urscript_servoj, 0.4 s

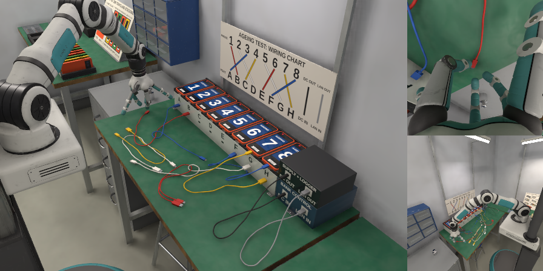R joints -42 59 74 -3 44 -45, 555 434 49, 6 0 -100, 2 100 0, 32, tips 0 -24 147, 113 -37 129, 14 19 146, -14 20 146, -112 -37 129. Torso joints 737. Base. Camera 38 -933 861, 42 71 -57, 85 -52 -1
servoj([-0.7332, 1.0330, 1.2967, -0.0553, 0.7624, -0.7773])
rq_move(203)
set_thumb([0.000, -0.024, 0.147])
set_index([0.113, -0.037, 0.129])
set_middle([0.014, 0.019, 0.146])
set_ring([-0.014, 0.020, 0.146])
set_little([-0.112, -0.037, 0.129])
set_torso([0.737])
set_base([0.000, 0.000, 0.0000])

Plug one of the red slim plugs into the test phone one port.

servoj([-0.7771, 0.9548, 1.4866, -0.3587, 0.5134, -0.9448])
rq_move(202)
set_thumb([0.000, -0.025, 0.147])
set_ring([-0.015, 0.020, 0.147])
set_little([-0.113, -0.037, 0.129])
